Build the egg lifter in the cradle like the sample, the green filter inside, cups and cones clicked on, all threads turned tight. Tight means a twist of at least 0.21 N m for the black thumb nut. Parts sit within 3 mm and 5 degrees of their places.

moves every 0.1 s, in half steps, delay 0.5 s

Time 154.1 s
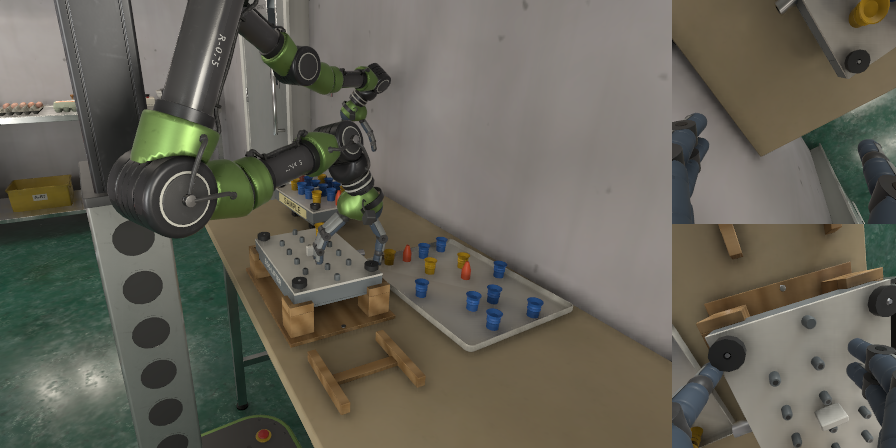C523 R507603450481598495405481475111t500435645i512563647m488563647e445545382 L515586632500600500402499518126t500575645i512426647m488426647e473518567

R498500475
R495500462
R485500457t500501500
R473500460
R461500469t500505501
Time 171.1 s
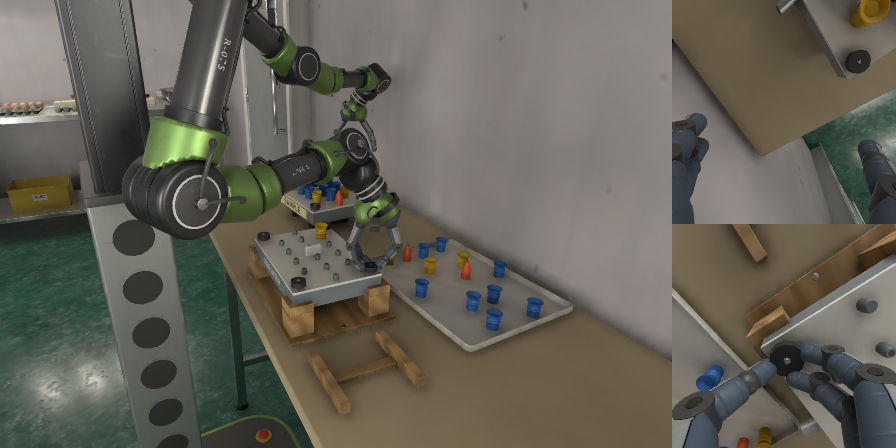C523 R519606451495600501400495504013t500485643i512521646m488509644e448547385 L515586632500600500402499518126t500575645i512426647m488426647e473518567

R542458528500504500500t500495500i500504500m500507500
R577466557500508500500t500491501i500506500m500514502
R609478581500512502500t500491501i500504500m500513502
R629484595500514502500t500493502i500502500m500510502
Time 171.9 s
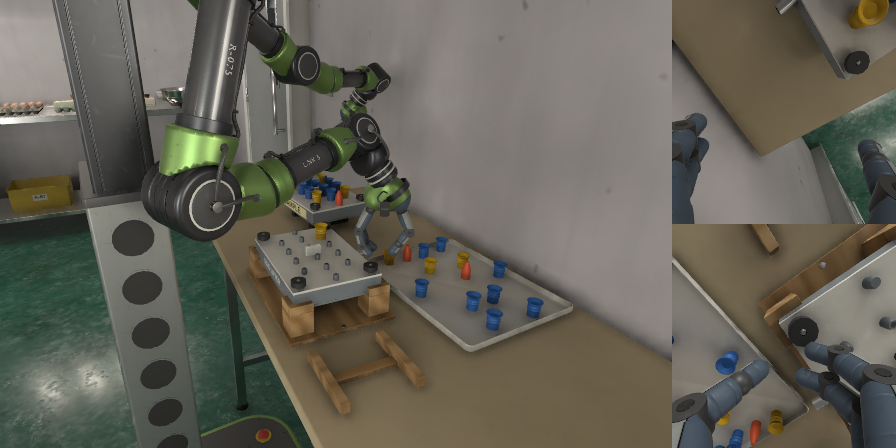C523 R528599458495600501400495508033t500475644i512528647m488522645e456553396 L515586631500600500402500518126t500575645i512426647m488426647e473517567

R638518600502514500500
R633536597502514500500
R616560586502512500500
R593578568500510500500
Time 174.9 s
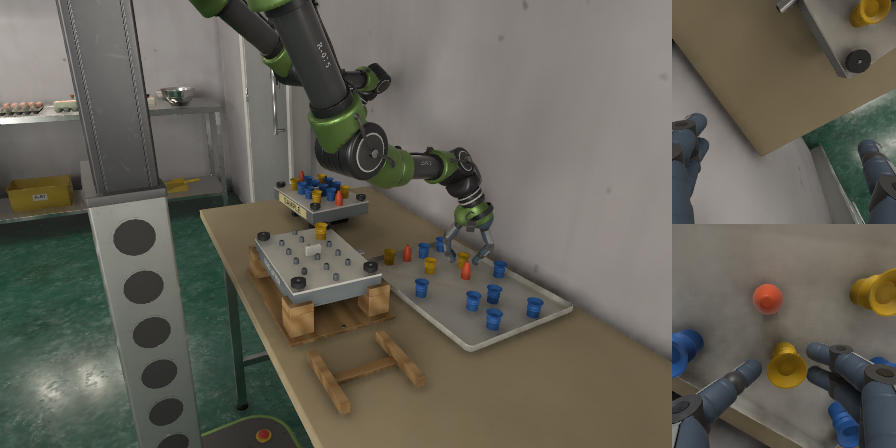C523 R581627499492600502404492527033t500474645i512524647m488524646e506546446 L515586632500600500402499518126t500575645i512426647m488426647e472518567

R498500498500500500500t500504500i500495500m500496500
Rt500504500i500495500m500496500
R498496498t500499500i500499500m500496500
R499476496m500496500
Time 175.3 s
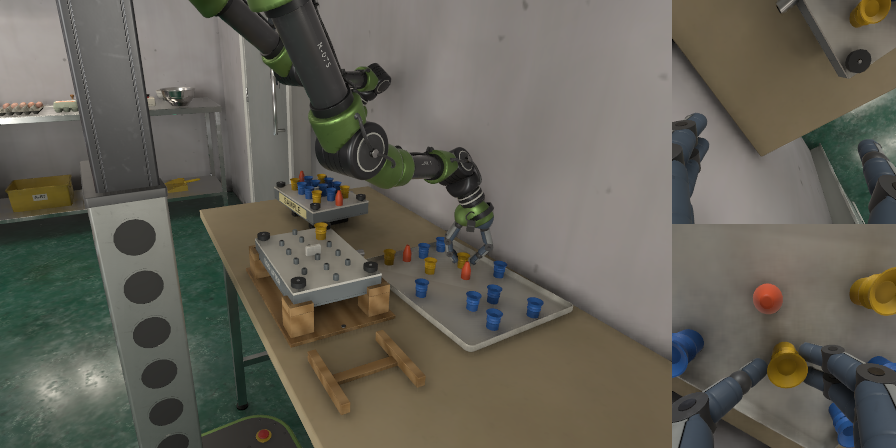C523 R581627499493600502404492527024t500479645i512519647m488520646e506546446 L515586632500600500402499518126t500575645i512426647m488426647e472518567

R495452493i500500499m500496500
R484416489m500496500
R467390480m500496500
R441376467t500506498i500495499m500497499
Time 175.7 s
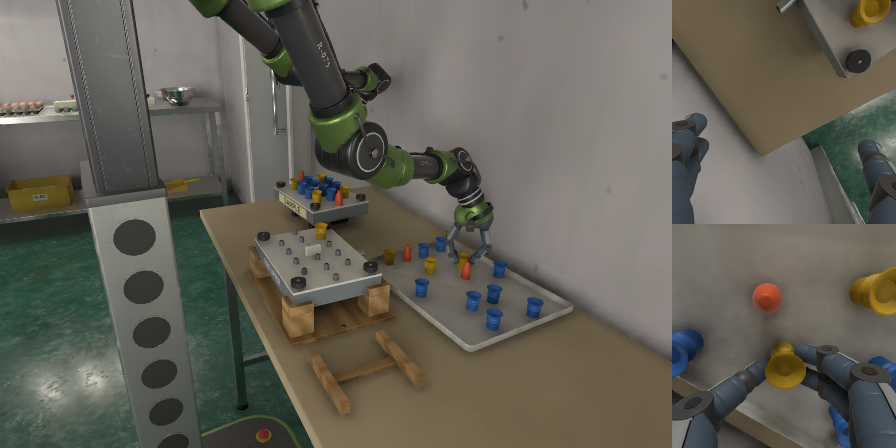C523 R581627499492600502404492527019t500481646i512517647m488516646e506546446 L515586632500600500402499518126t500575645i512426647m488426647e472518567

R415380452500502500500t500519493i500486495m500488495
R389400437500504500500t500529485i500477490m500480489
R371424428t500530483i500475488m500477488
R360448422500504502500t500529484i500474487
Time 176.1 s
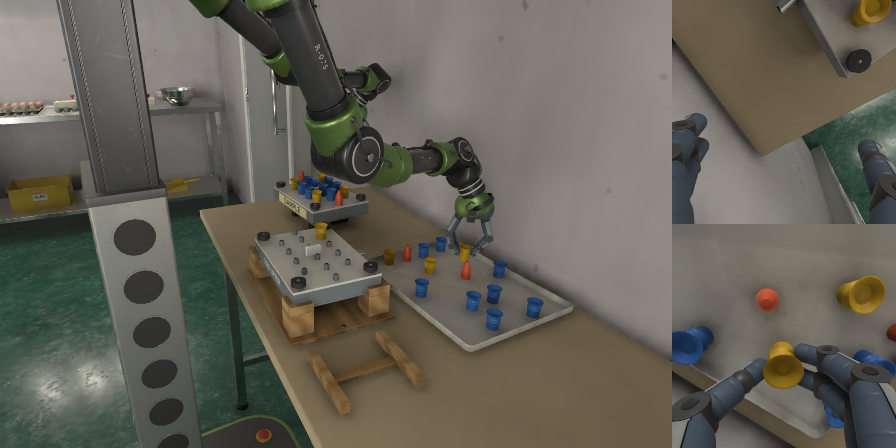C523 R579616498493600502404492527020t500479645i512517646m488513647e502548442 L515586632499600500402499518126t500575645i512426647m488426647e472518567

R354468419500504502500t500527486
R351484416500504502500
R349494416500504502500
R349500416500504502500
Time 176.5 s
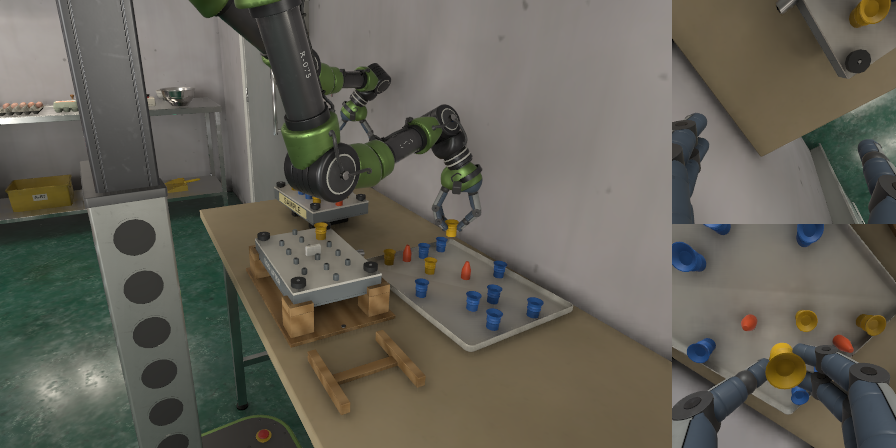C523 R561598488494600503404493528013t500484643i512516646m488511645e489554432 L515586632499600500402499518126t500575645i512426647m488426647e472518567

R351504416500504502500
R358508419498504502500
R369512425500504502500
R395516438500504502500
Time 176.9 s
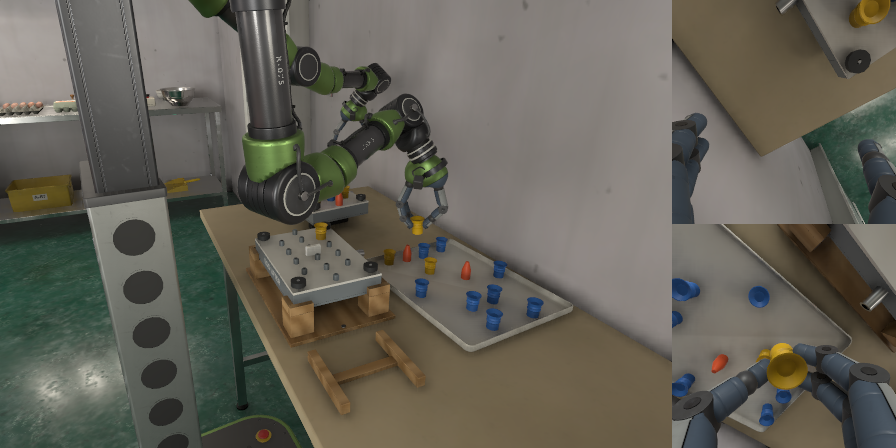C523 R540595476494600503405493530013t500484643i512516646m488511645e473556415 L515586632499600500402499518126t500575645i512426647m488426647e473518567

R425520454
R456516472
R478510486
hold
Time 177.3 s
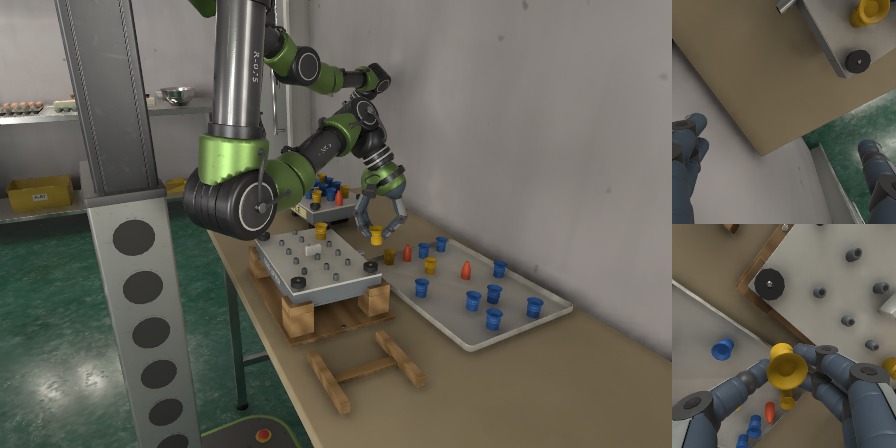C523 R515596462494600503406493533013t500484643i512516646m488511645e461553394 L515586632500600500402500518126t500575645i512426647m488426647e473518567

hold
hold
Rt500526487i500473487
hold
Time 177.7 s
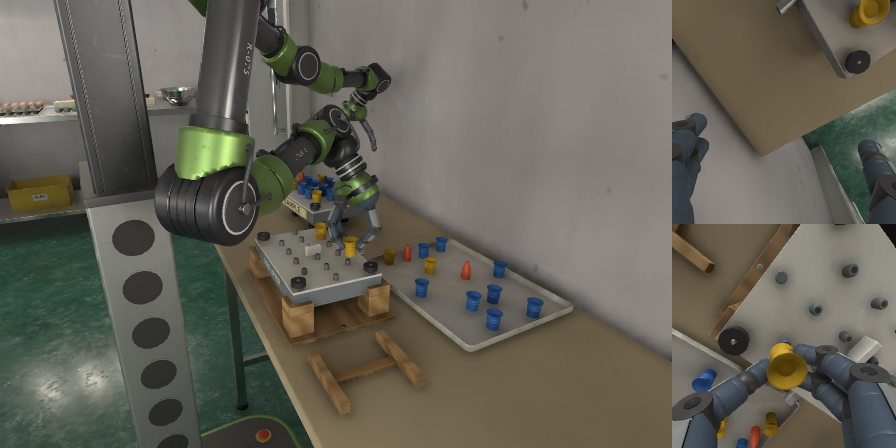C523 R508598457493600503406493534013t500484643i512516646m488511645e459549383 L515586632500600500402499518126t500575645i512426647m488426647e473517567

R498502498499500504500t500532482i500468483m500473485
R498506500500500510500t500533480i500467482m500472484
R498512500499500514500m500471484
R498516500
R498520498i500467481
R499522496
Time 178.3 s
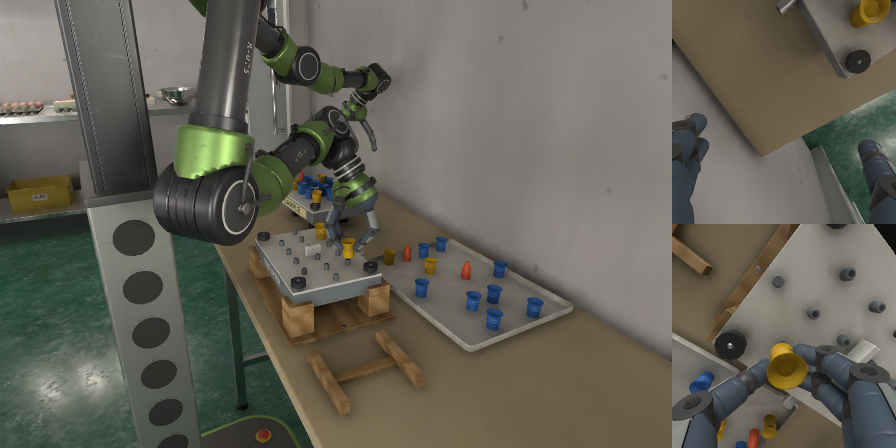C523 R507599457493600503406492534013t500484643i512516646m488511645e459549383 L515586632500600500402499518126t500575645i512426647m488426647e473518567

R501524496
R500524498
R498528498
R498532498
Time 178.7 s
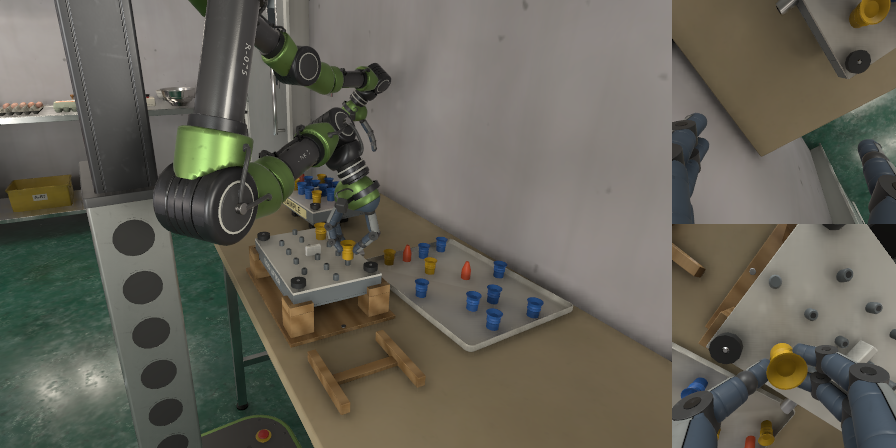C523 R507601457486599502407486534012t500484643i512516646m488511645e458550386 L515586632500600500402499518126t500575645i512426647m488426647e473518567

R499532496t500534479i500469485
hold
R498516498
R496500497
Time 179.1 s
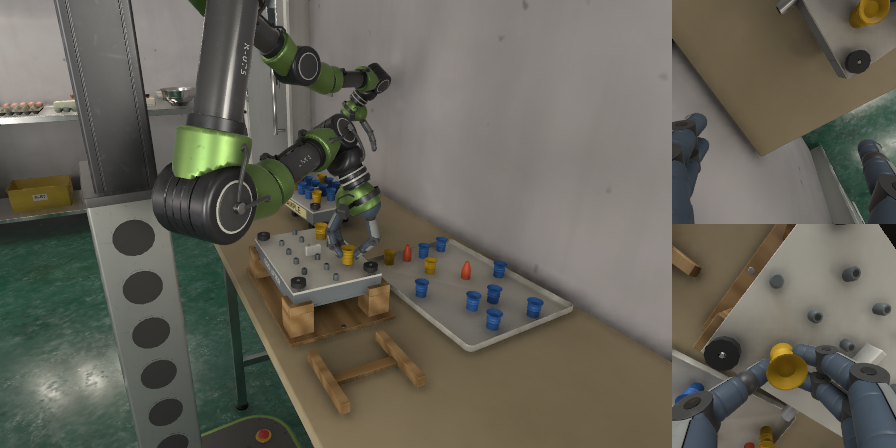C523 R507603458486599503407486534012t500484643i512516645m488511645e458550386 L515586632500600500402500518126t500575645i512426647m488426647e473517567

R496492497
hold
hold
hold
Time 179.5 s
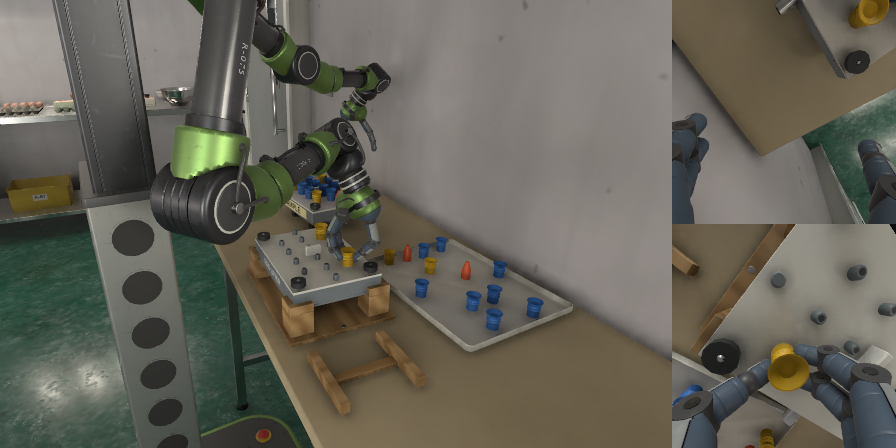C523 R507605457486599503407486534011t500485642i512517645m488511645e457550386 L515586631500600500402500518126t500575645i512426647m488426647e473517567

hold
R498498498t500518491i500483493m500485493
R498500498500502500500t500501500i500499500m500499500
Rt500499500i500501500m500501500
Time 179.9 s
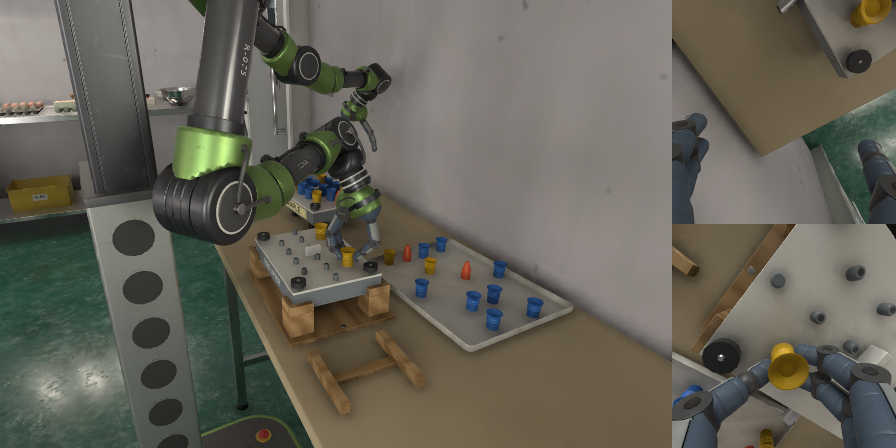C523 R507604457486599502407486534012t500485642i512517646m488511645e458550386 L515586632499600500402499518126t500575645i512426647m488426647e473518567

R498500498500500500500t500498500i500503500m500502500
Rt500497500i500503500m500503500
R498496498500500500500t500491501i500508500m500513500
R498474498t500487502i500510500m500517500
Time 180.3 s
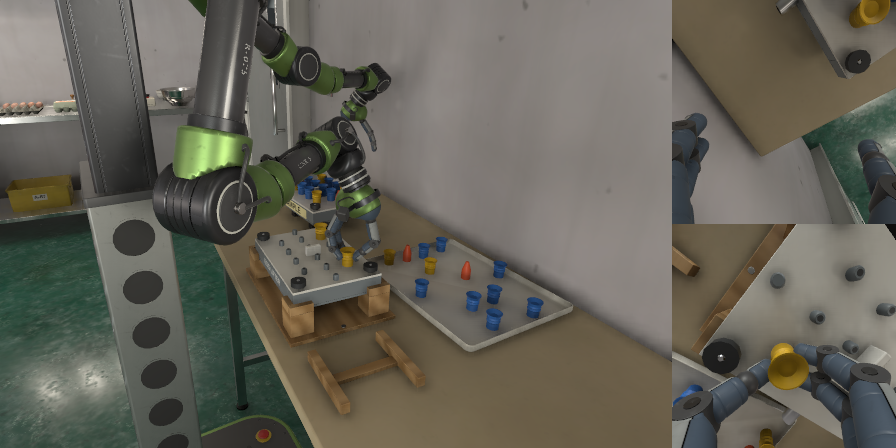C523 R507604457486599503407486534013t500484643i512517646m488511646e458550385 L515586632499600500402499518126t500575645i512426647m488426647e473518567

R502448498t500491502i500507500m500515500
R523424506500502498500t500497501m500507500
R552414516500504498500t500500501m500501501
R594430529500510498500
R629454540500514498500m500499500
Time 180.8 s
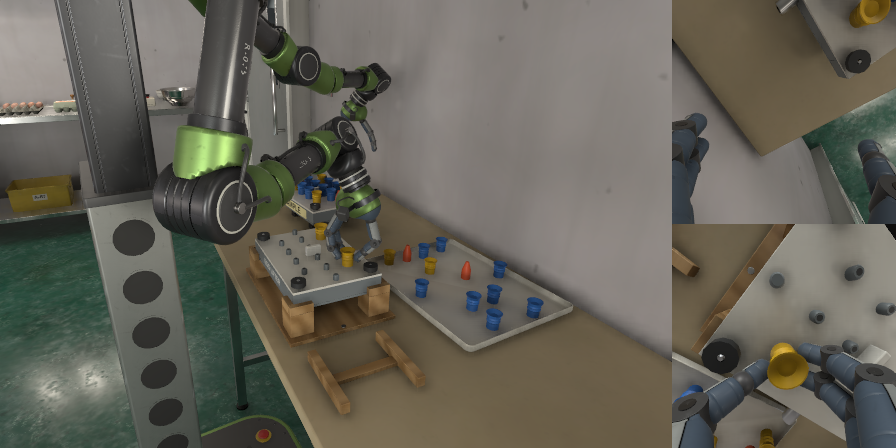C523 R507603457486599502407486534031t500475644i512525647m488522646e458550386 L515586632500600500402499518126t500575645i512426647m488426647e473518567

R654476546499518496500
R666488548499518496500
R670492547499520496500
R670496547499520496500
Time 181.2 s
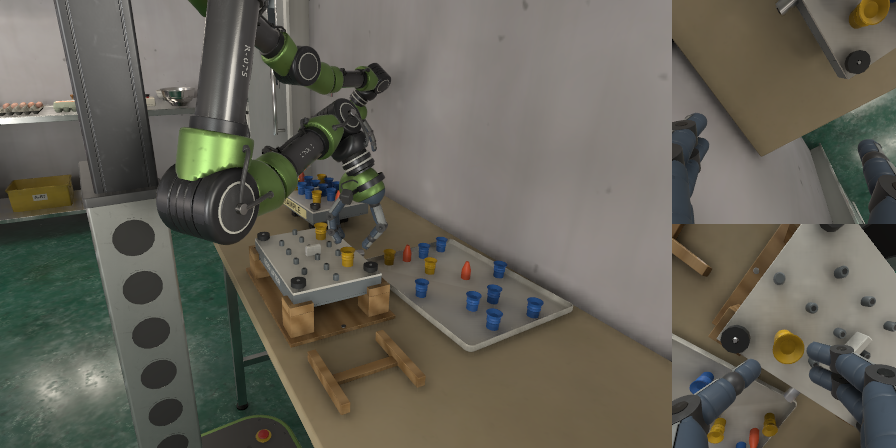C523 R514591460487599503408487536040t500471645i512528647m488529647e459553393 L515586632500600500402500518126t500575645i512426647m488426647e473518567

R670500549499520494500
R668506549499518494500
R668516551499518494500
R666530550499518494500
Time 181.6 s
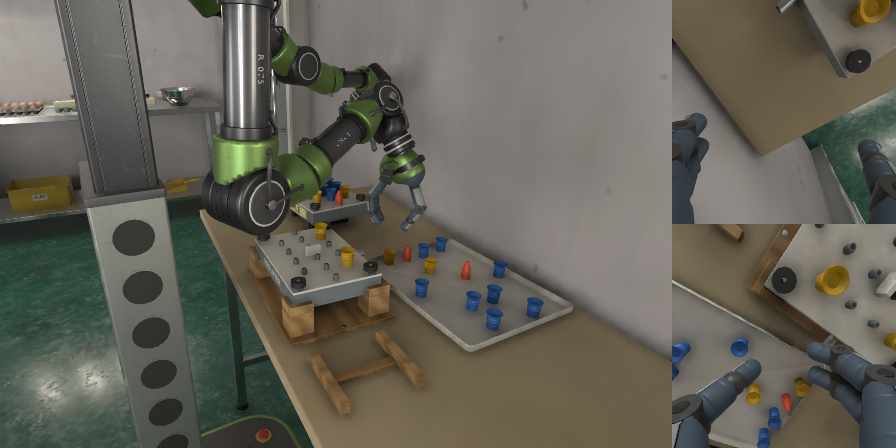C523 R540588468488599504412488545040t500471646i512528647m488528646e473556415 L515586632500600500402499518126t500575645i512426647m488426647e473518567

R658550547501518494500
R646572545501516494500
R620598536501514496500
R591614527501510496500
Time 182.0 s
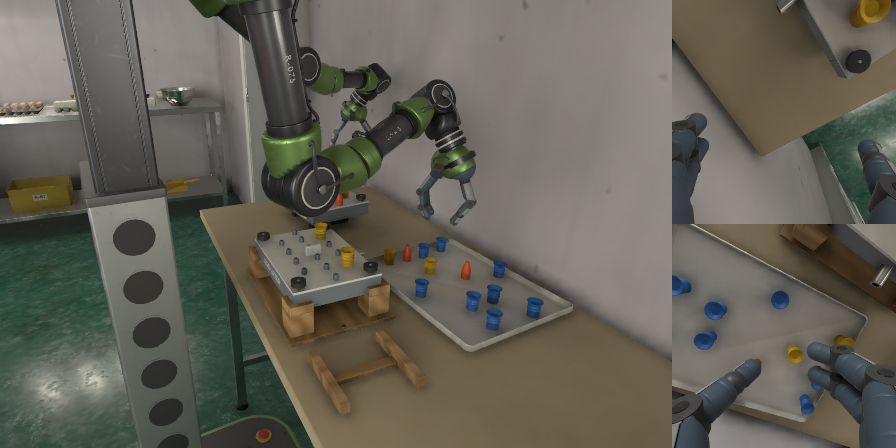C523 R564589475490599504416489553040t500471646i512528647m488528646e493553431 L515586632500600500402499518126t500575645i512426647m488426647e472518567

R554610516501508496500
R527592509
R508558503
R498530500
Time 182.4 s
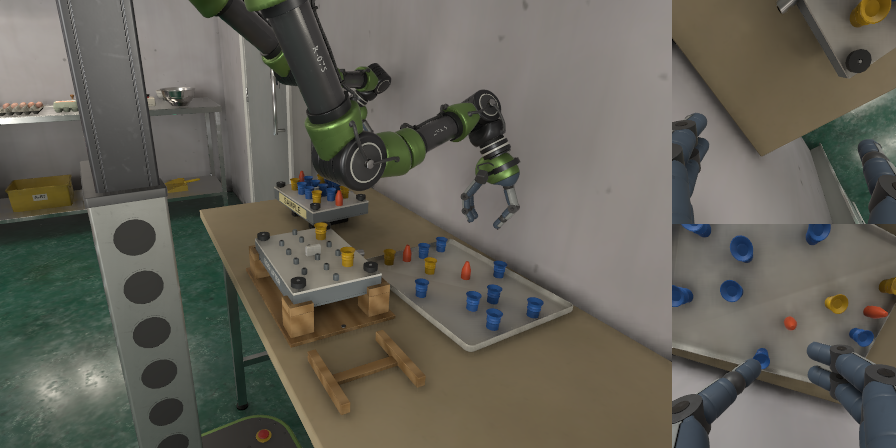C523 R592599484493600505422491562040t500471646i512528647m488528646e512544443 L515586632500600500402499518126t500575645i512426647m488426647e472518567

hold
hold
hold
hold
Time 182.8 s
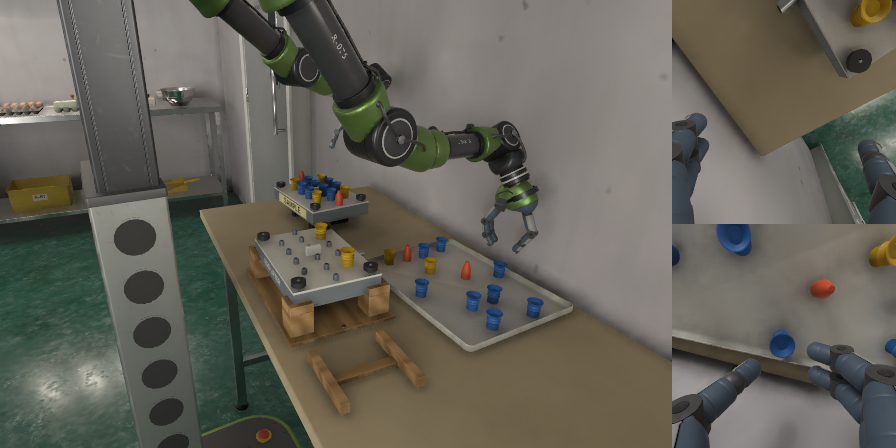C523 R600615487494600505424492565040t500471646i512528647m488528646e520538447 L515586632500600500402499518126t500575645i512426647m488426647e472518566

R498512498
R500524500
R500536500
R498542500
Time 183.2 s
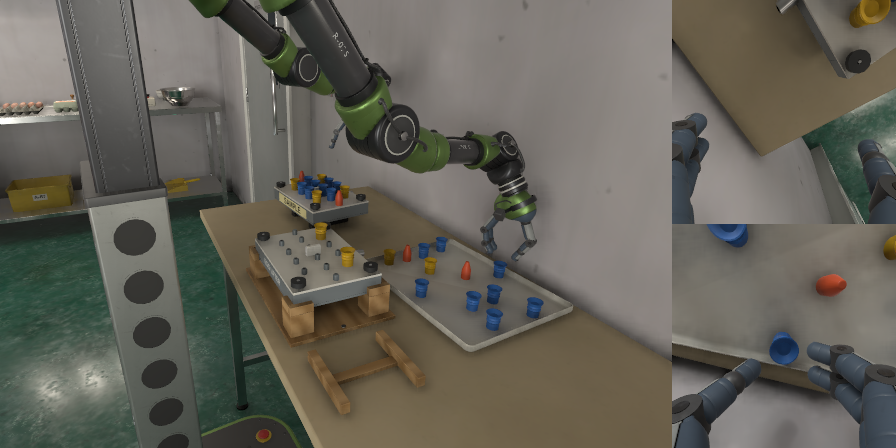C523 R600616487494600505424492565040t500471646i512528647m488528646e520538447 L515586632500600500402499518126t500575645i512426647m488426647e472518567

R498542498
R498536498
R498524498
hold
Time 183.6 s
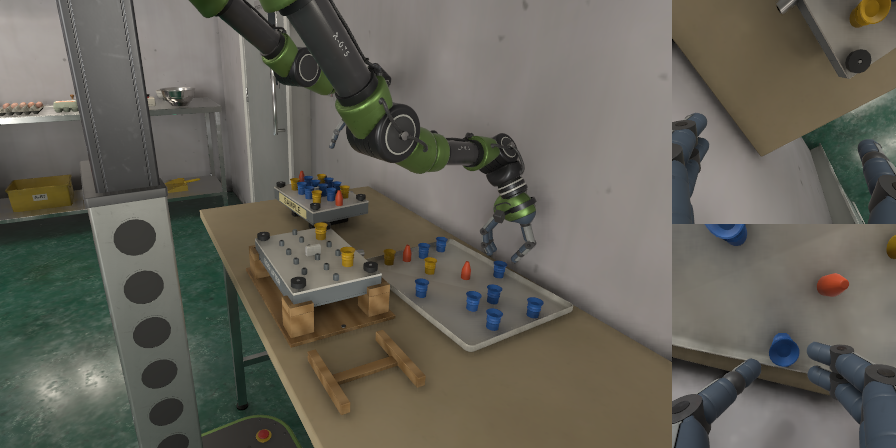C523 R600620487494600505424492565040t500471646i512528647m488528646e521537448 L515586632500600500402499518126t500575645i512426647m488426647e472518567

hold
hold
hold
hold
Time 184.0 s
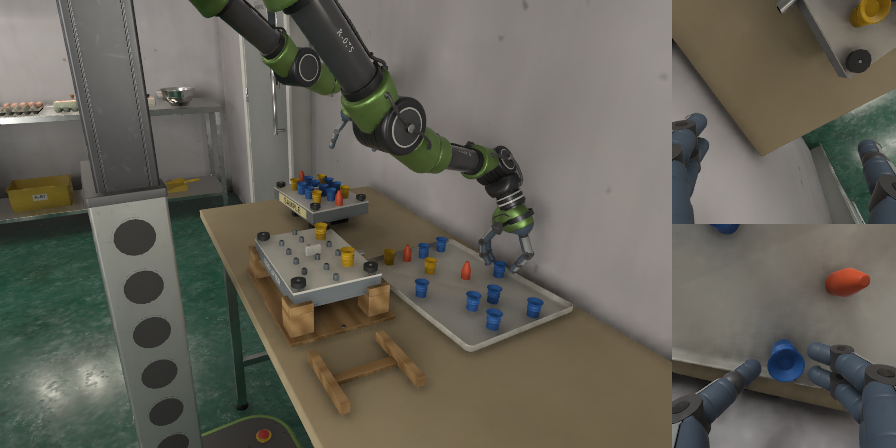C523 R600626487494600505424492565040t500471646i512528647m488528646e524534450 L515586632500600500402499518126t500575645i512426647m488426647e472518567

hold
hold
R496496497
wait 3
Rt500504500i500496500m500496500
Rt500505500i500495500
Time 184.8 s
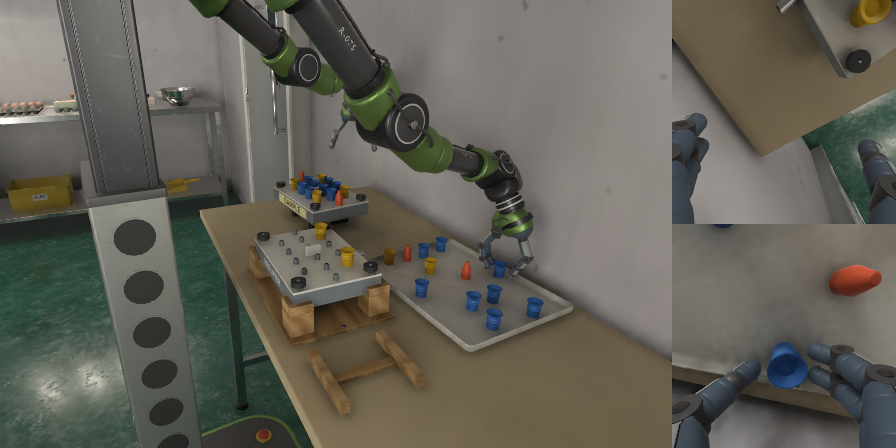C523 R600627487494600505424492565040t500471646i512528647m488528646e524534451 L515586632499600500402499518126t500575645i512426647m488426647e472518567

Rt500505500i500495500m500496500
Rt500505500i500495500m500496500
Rt500505500i500495500m500496500
Rt500505500i500495500m500496500
Rt500505500i500495500m500496500
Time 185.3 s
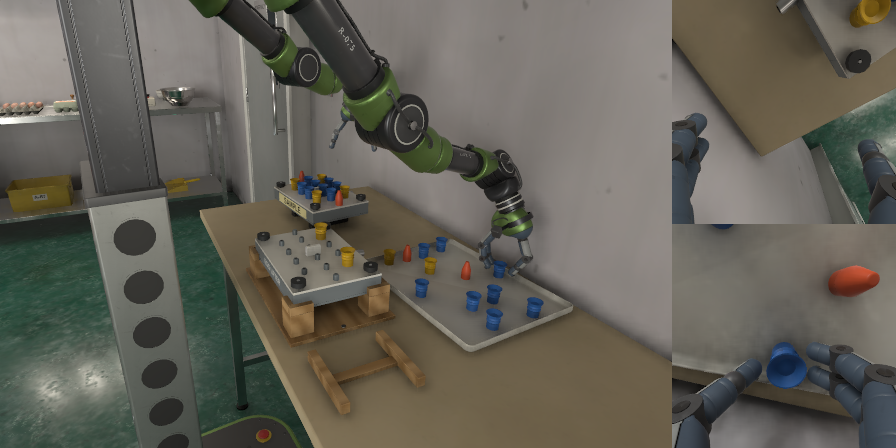C523 R600626487494600505424492565033t500475646i512525647m488525646e524534450 L515586632500600500402499518126t500575645i512426647m488426647e472518567

Rt500505500i500495500m500496500
Rt500503500i500495500m500496500
R497494495t500499500i500500499m500496501
R497474495i500500499m500496500
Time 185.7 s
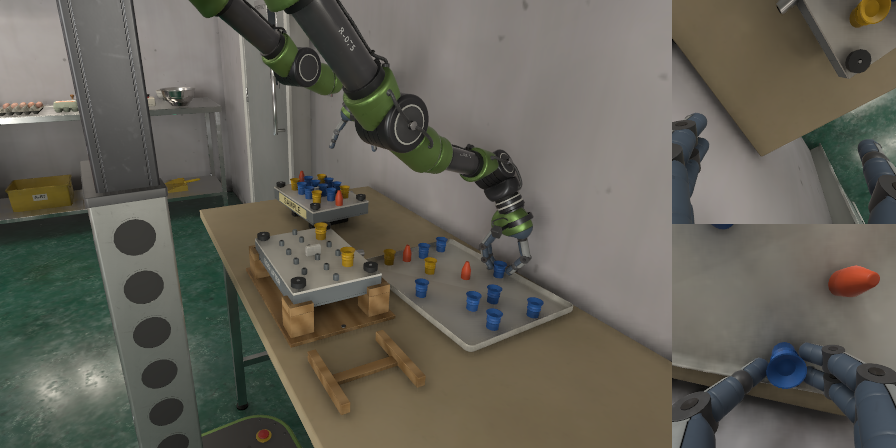C523 R600626487494600505424492565023t500480646i512519647m488521646e524534450 L515586632500600500402499518126t500575645i512426647m488426647e472518567

R497448495t500500499m500495500
R491408494500498500500m500494500
R481374491t500513495i500492497m500492497
R454358484500496500500t500522491i500485495m500486494
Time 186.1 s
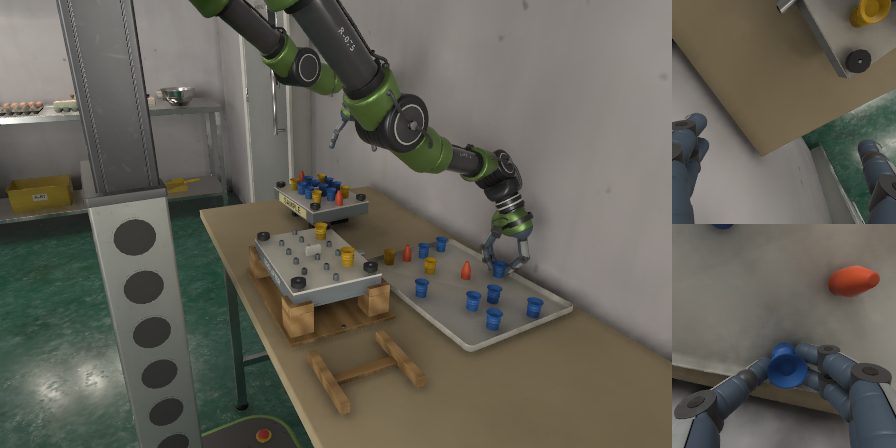C523 R600626487494600505424492565019t500481646i512518647m488517647e524534450 L515586632500600500402499518126t500575645i512426647m488426647e472518567

R425356474500492502500t500529485i500478491m500480489
R391380462500490502500t500529484i500475489m500478488
R364408453500486502500i500474488m500477488
R345444446500486502500
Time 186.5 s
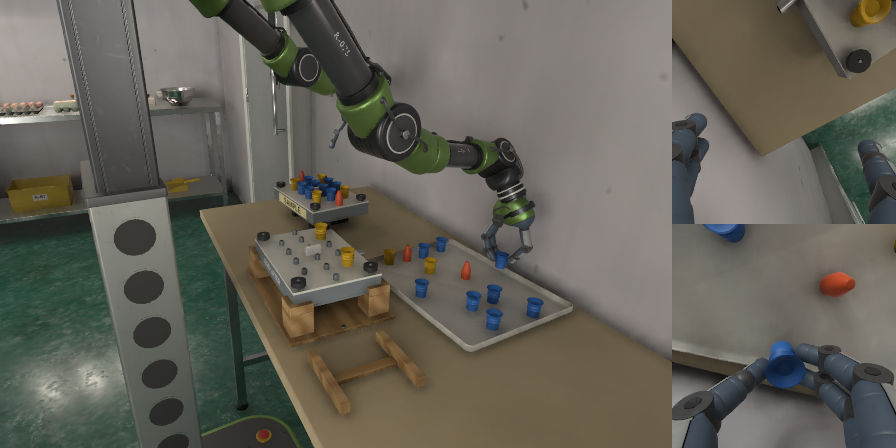C523 R598611486495600505424493564015t500483645i512518646m488513647e518540447 L515586632499600500402499518126t500575645i512426647m488426647e472518567

R335470444500484502500
R332488441500484502500
R330496441500484502500
R328498440500484502500
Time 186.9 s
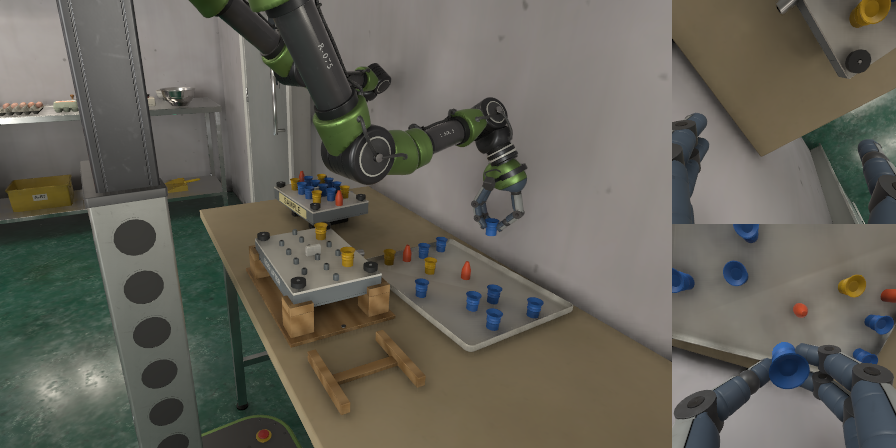C523 R585594482495600505421493560013t500485644i512518646m488513646e504549438 L515586632499600500402499518126t500575645i512426647m488426647e472518567

R328500440500484502500
R328500440500482502500
R330500439500482502500
R330500439500484502500
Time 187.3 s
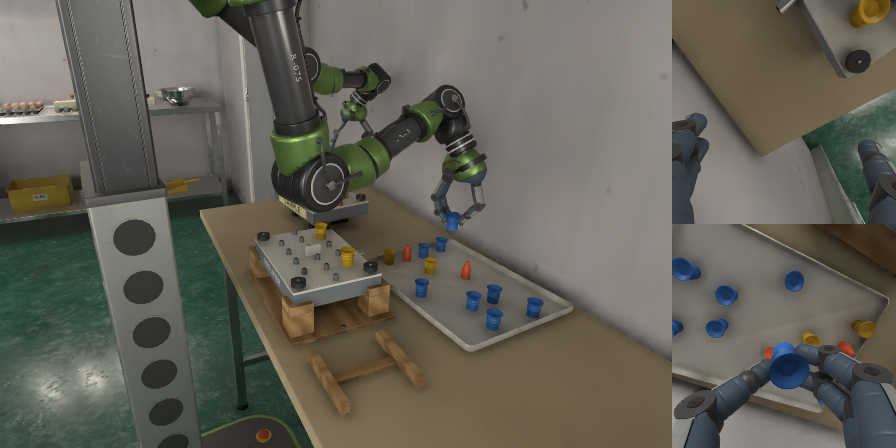C523 R558590473494600504416493553013t500485644i512518646m488513646e483556424 L515586632499600500402499518126t500575645i512426647m488426647e472518567

R332502441500484502500
R339510444500484502500
R353522447500486502500
R394536458500490502500
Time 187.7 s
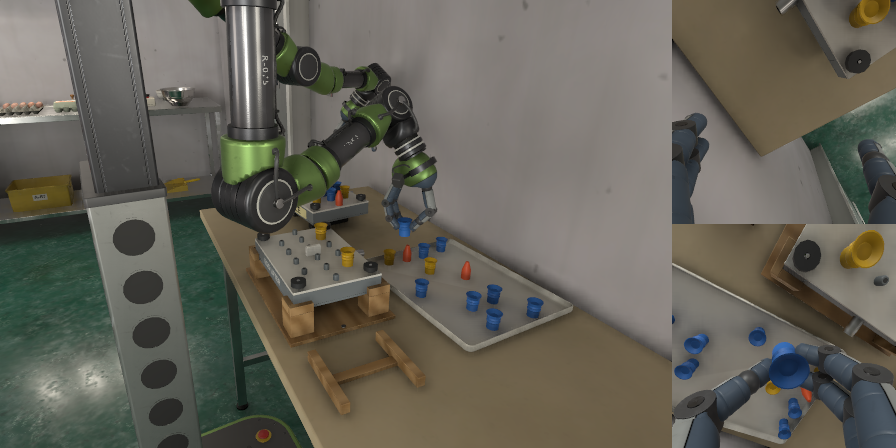C523 R531590464494600504411493545013t500485644i512518646m488513646e465555405 L515586632500600500402499518126t500575645i512426647m488426647e473518567

R432546471502494502500
R466540486
Rt500522489i500477490m500481491
Rt500518492i500480492m500484493
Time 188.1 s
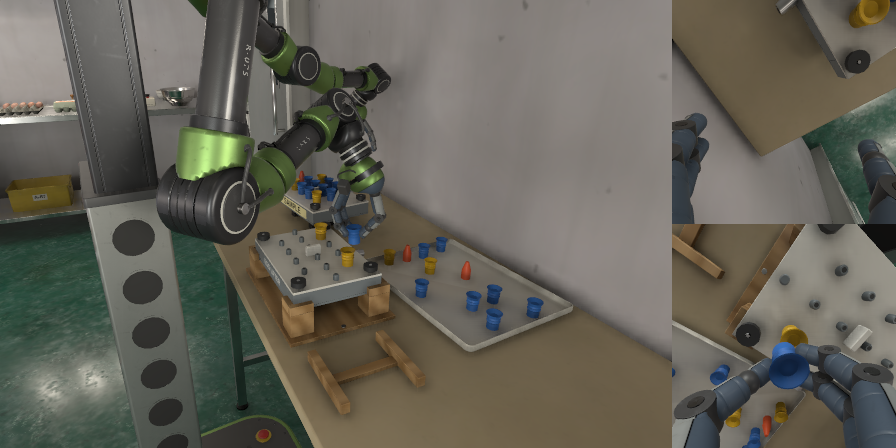C523 R502592454493600503407493536013t500485644i512518646m488513646e459548381 L515586632500600500402500518126t500575645i512426647m488426647e473517567

hold
hold
hold
hold
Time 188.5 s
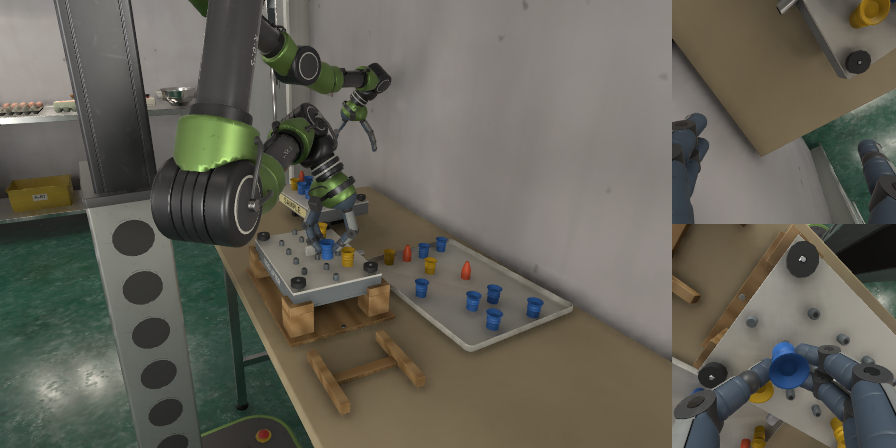C523 R496598451493600503407492535013t500485644i512518646m488513646e463545372 L515586632499600500402499518126t500575645i512426647m488426647e473517567

R500500500
R500502500
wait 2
R498500500
hold
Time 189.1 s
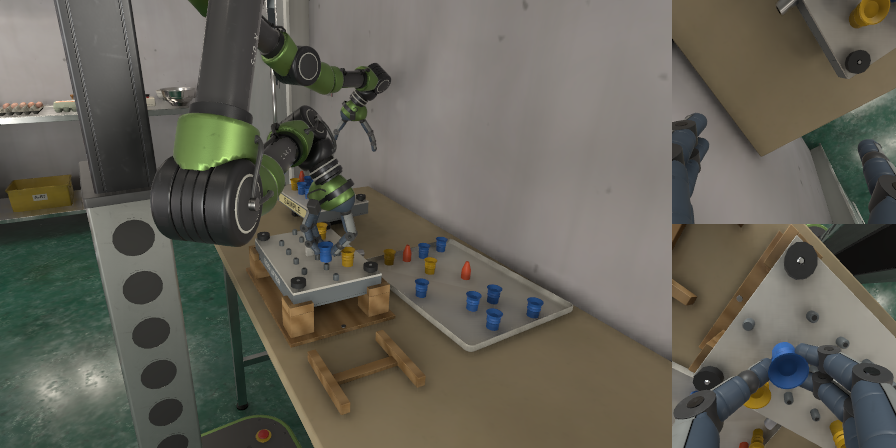C523 R496598451492600503407492535013t500485644i512518646m488513646e463545372 L515586632499600500402499518126t500575645i512426647m488426647e473518567

hold
R500506502500500502500t500523489i500476489m500481491
R501512504501500506500t500524488m500480490
R501518504i500475488
R500520500
R500522498
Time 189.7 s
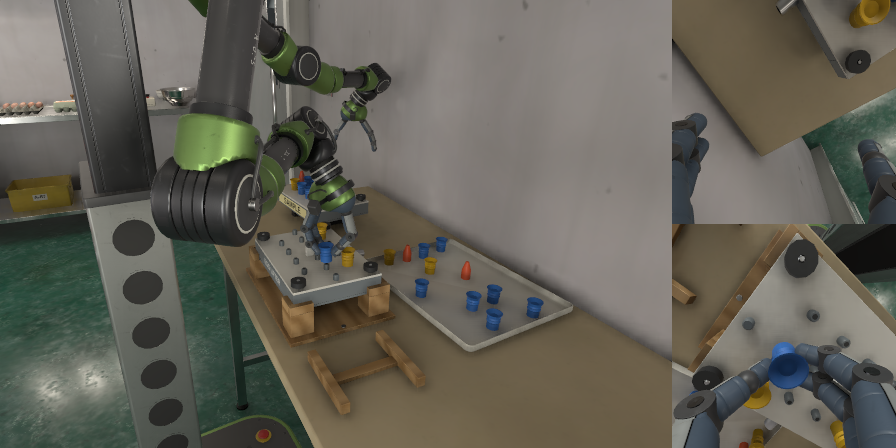C523 R496598451492600503407492535013t500485644i512518646m488513646e463545372 L515586632500600500402499518126t500575645i512426647m488426647e473518567

R500522498
R500524498
R500526498t500528485i500473487m500477488
R498530498t500531482i500470485m500474486
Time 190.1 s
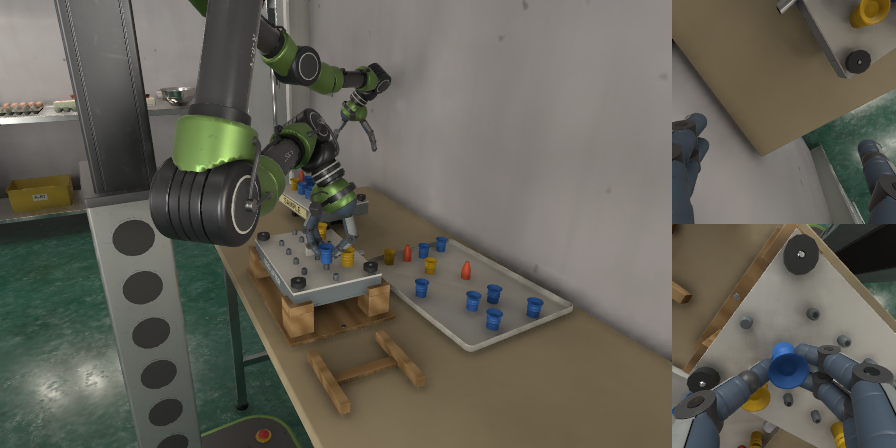C523 R496601452490599503407489535013t500485644i512517646m488512646e462545373 L515586632500600500402499518126t500575645i512426647m488426647e473518567

R499532496t500535477i500470486m500472485
R499526496
R498522498m500472485
R498508498
